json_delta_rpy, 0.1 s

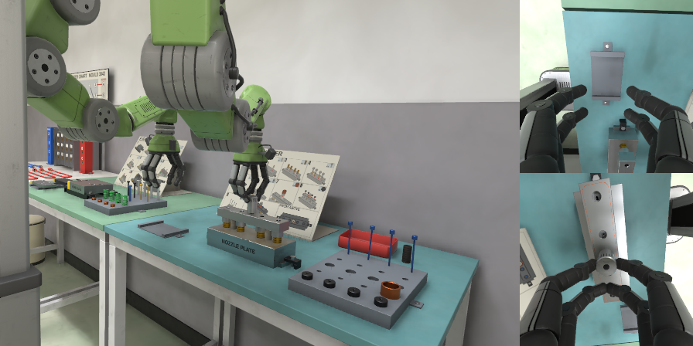R 498 41 125, 0 0 -100, -99 13 0, 21, tips 18 -18 146, 18 19 146, -18 5 142, -18 -5 141. L 433 336 128, 0 0 -100, 100 0 0, 54, tips 18 35 147, 18 -35 147, -18 -35 147, -18 35 146. Base. Camera -198 -546 299, 78 62 -12, 63 -78 6

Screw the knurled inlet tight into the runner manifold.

{"right": {"position": {"x": 3.4, "y": -2.2, "z": -0.1}, "rotation": {"roll": 0.2, "pitch": -0.1, "yaw": -12.5}, "grip": 0.05}}
